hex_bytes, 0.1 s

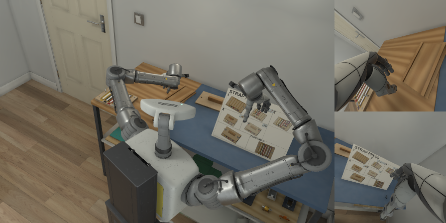R 413 854 1008, -1 100 -1, 77 1 64, 104, tips 9 -10 133, 25 112 135, 7 113 135, -11 113 131. L 39 1136 1561, -9 100 -1, 34 2 -94, 36, tips 14 -25 134, 26 -77 135, 7 -77 135, -10 -43 71. Base. Camera 1258, 2 65 76, 100 -4 0

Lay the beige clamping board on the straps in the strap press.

8008008008008008000008008008008008008008008008008008008009588417E58098178E0A60800800800800800800800800800800800800800800800
